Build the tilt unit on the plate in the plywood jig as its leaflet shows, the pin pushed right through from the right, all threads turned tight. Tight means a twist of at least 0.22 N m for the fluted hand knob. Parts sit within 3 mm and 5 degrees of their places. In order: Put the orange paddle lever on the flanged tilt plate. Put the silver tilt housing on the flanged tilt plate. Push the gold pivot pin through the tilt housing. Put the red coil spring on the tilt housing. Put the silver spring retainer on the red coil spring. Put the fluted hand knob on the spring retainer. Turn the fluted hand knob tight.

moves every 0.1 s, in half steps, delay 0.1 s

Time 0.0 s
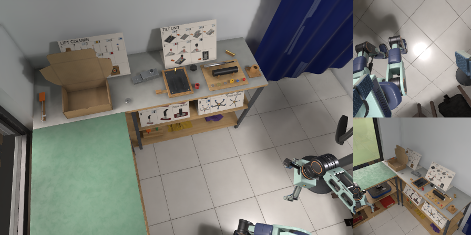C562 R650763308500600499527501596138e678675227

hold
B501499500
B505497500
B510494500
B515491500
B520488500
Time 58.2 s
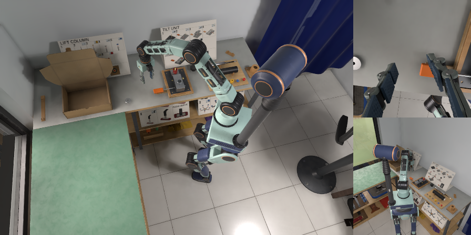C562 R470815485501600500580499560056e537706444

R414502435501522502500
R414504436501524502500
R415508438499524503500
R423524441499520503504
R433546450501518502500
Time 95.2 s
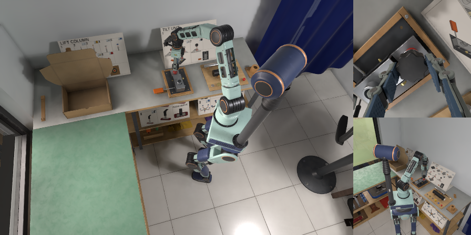C562 R522819523500600500537500593050e571699470

R497500499503604501500
R497500499503604501500
R498500501501604502500
R500500500501606502500
R500500500501606502500
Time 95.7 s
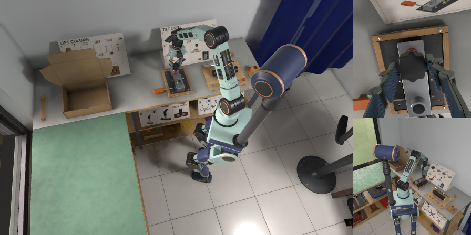C562 R521819523500600501598500519050e563698464

R500500500502604504500e483498486
R500500500502606504500
R500498500502604504500
R500500500502604506500
R500500500502606506500
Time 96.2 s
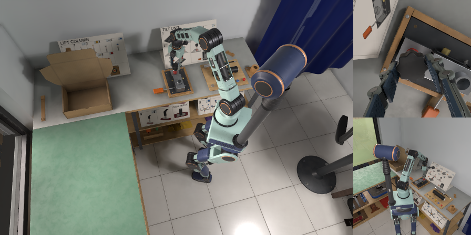C562 R521819523501600500570499429050e556699460

R501498497502604506500
R501498497503606503500
R501498497503604503500
R499500498503602503500
R499500498503606501500
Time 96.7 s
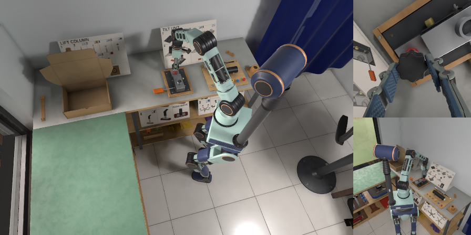C562 R521819523499600500479500402050e550701455

R499500498503606501500e476506480
R498498496503598501500
R498498496502558499500
R498498496502520499500
hold
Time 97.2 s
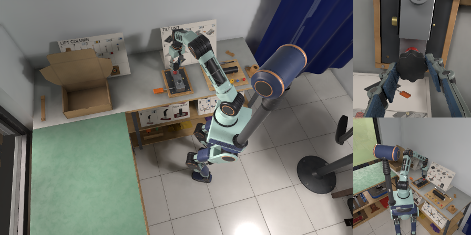C562 R521819524499600501417500445050e545702452

hold
R499498498501498497511
hold
hold
R502502499500500500500
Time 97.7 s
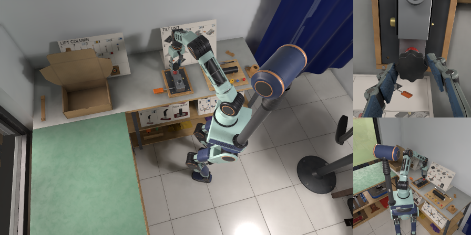C562 R521819523500600501417501445061e545702451

R502502499500492500500
R500500500500454500500
R500500500499412498500
R503500501501394497500
R500500500501392497500
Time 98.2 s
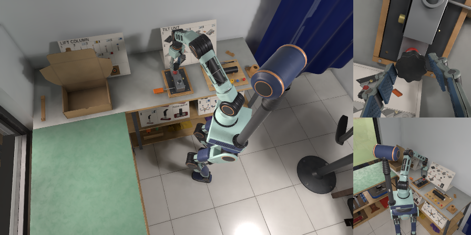C562 R521819523500600501449501414061e549701454

R500498500499392498500
R500500500499392498500
R501500502499390498500
R500500500499394498500e531494522
R498500501499390498500
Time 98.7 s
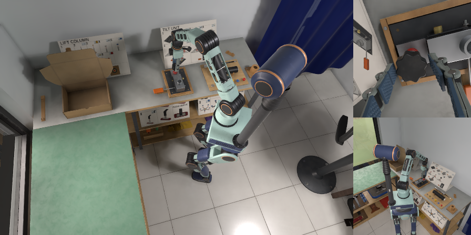C562 R521819523500600501547501412061e556699459

R500500500499392498500
R500500500501390497500
R500500500501392497500
R500500500499390498500
R501500502499392498500
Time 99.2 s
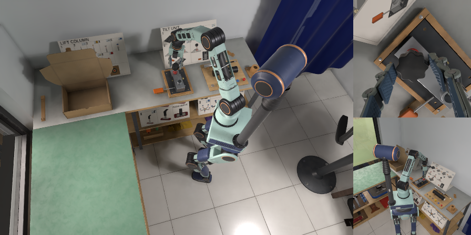C562 R521819523500600502600500496061e563698464

R501500502499392498500
R500500500499390498500e531504522
R500500500501392497500
R502500499501392497500
R499500498499392498500
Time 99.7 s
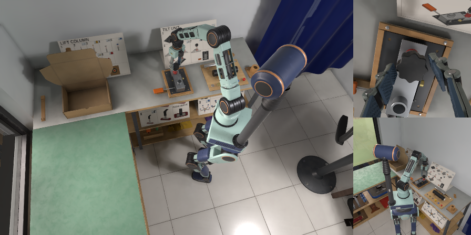C562 R521819523500600502555499584061e571699469

R500502500498392496500
R501500502501390497500e530508524
R500500500501392497500
R500500500499390498500
R498502501499390498500
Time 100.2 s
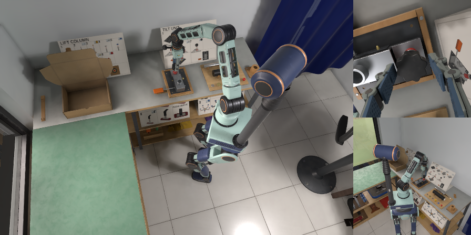C562 R522819523500600502456499590061e578701475

R501500502501392497500
R502500499501392497500
R500500500499392498500
R500500500499392498500e530520524
R500500500501392497500
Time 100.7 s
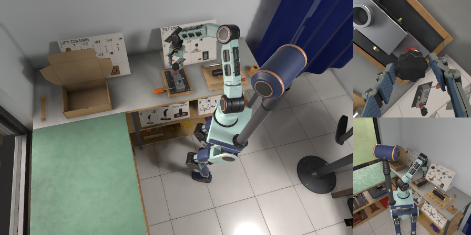C562 R521819523500600501400500509061e585705480

R500500500501400497500
R500502500499436498500
hold
R500500500500498500500
R499498498500500500477
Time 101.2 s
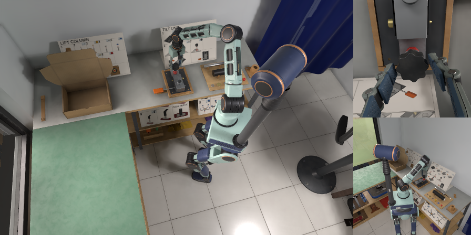C562 R521819523500600501412501452061e588707483

hold
hold
hold
hold
hold
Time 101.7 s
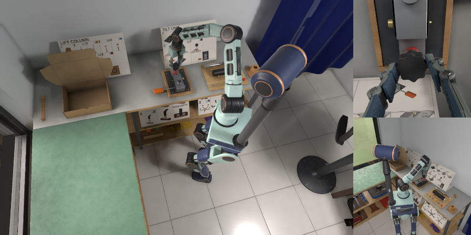C562 R521819523500600501412501452050e588707483

R500502500501546502500
R500502500501590502500
R500502500499604503500
R500502500500608504500e481484482
R500502500502608504500
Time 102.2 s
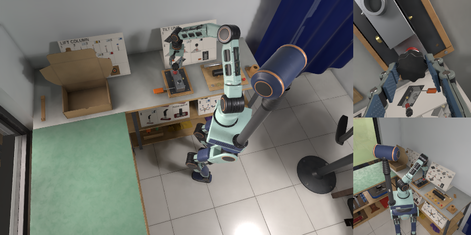C562 R521819523501600501403501524050e583704479

R500500500502606506500
R500500500502608506500
R500500500502606506500
R500500500503608503500
R498500501503608503500
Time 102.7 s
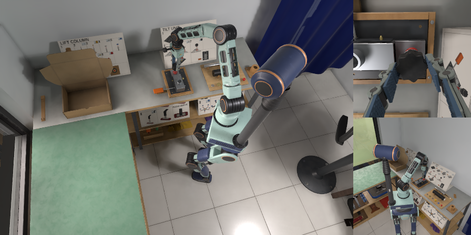C562 R522819523500600500468500595050e576701474

R498500501503608503500
R498500501503606503500e478490479
R498500501503606501500
R498500501503606501500
R498500501503606501500
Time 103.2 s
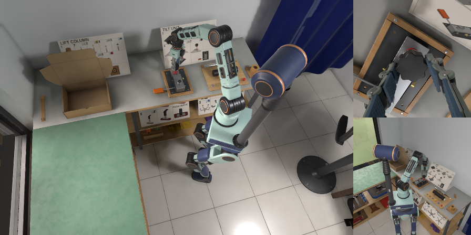C562 R522819523500600500564500576050e569699468

R498500501503606501500
R498500501501608502500
R498500501501606502500
R498500501502608504500
R500500500502606504500e483498486
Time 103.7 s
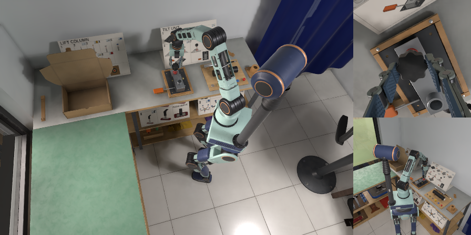C562 R521819523501600501599499486050e561698463

R500500500502608504500
R500500500502606506500
R500500500502606506500
R500500500504608505500
R500500500503608503500
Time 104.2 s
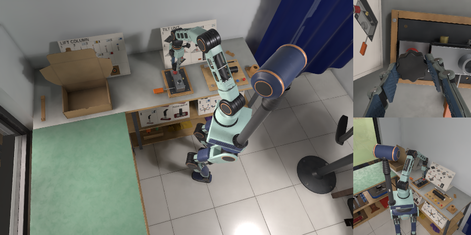C562 R521819523500600500540500409050e555699459

R499500498503602503500
R499500498504580500500
R499500498504552500500
R499500498504540500500
R499500498504536498500
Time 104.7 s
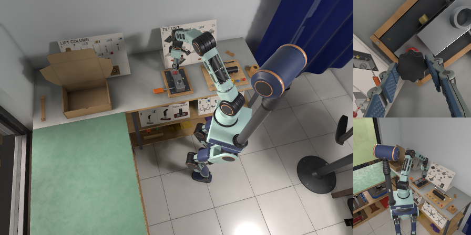C562 R521819523499600500474500403050e550700455

R499500498502536499500
R499500498502538499500
R499500498502538499500e494500492
R499500498502538499500
R499500498502538499500
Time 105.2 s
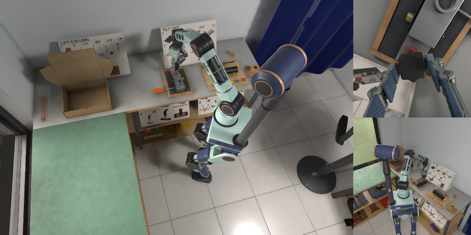C562 R521819523499600501442500418050e548701454

R499500498502536499500
R499500498502528499500
R499500498502520499500
R500500500500494500500
hold
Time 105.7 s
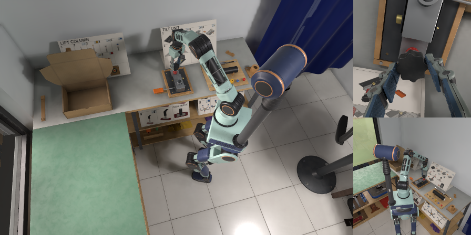C562 R521819523499600501428500430050e546702453

hold
hold
hold
R500500500500510500500
R500500500500520500500
R500500500500516500500
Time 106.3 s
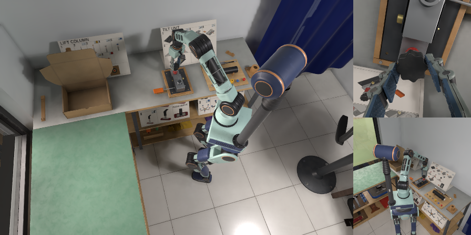C562 R521819523499600501426500433050e546702453

R500500500500508500500
hold
hold
R500500500500502500522
hold
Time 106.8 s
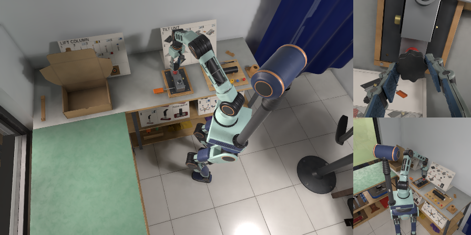C562 R521819524499600501424500435052e546702453

R500500500500502500500
hold
hold
hold
R500490500500500500503
R500474500
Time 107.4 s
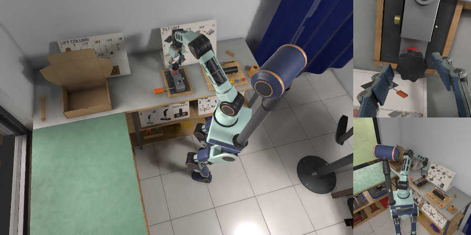C562 R521819523499600501423500436074e546702452

R500454500500500500508
R500440500
R500430500500500500507
R500428500
R502438499500500500503
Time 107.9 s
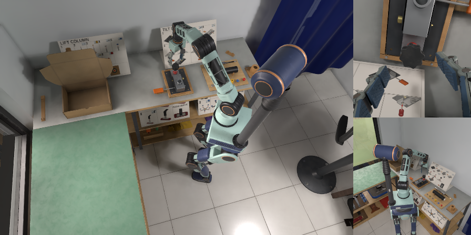C562 R521802523499600501424500436087e550696448

R500452500
R500472500
hold
R500498500
hold
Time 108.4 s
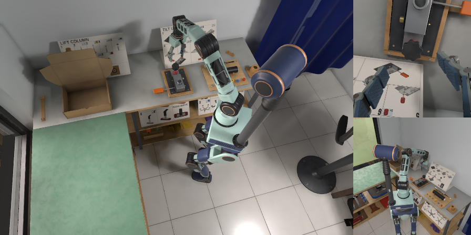C562 R521795523499600501424500435090e552694446

hold
hold
hold
hold
hold
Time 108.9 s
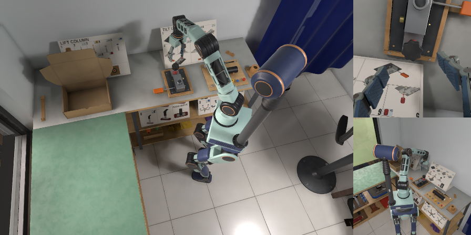C562 R521795523499600501424500435090e552694446

hold
hold
hold
hold
hold
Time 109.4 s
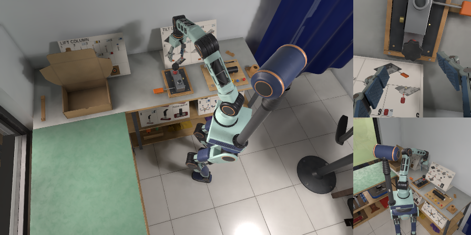C562 R521795523499600501424500435090e552694446

done
